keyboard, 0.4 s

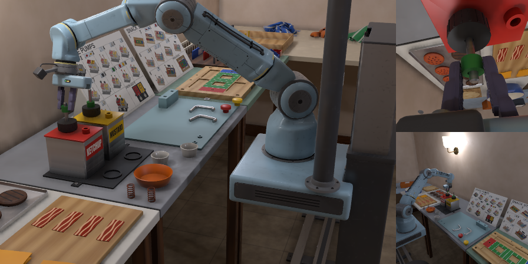R -387 495 1417, -11 95 -29, 94 0 -34, 22. Base. Camera 688, 0 38 93, 100 1 0

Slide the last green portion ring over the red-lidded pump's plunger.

> f25 x22
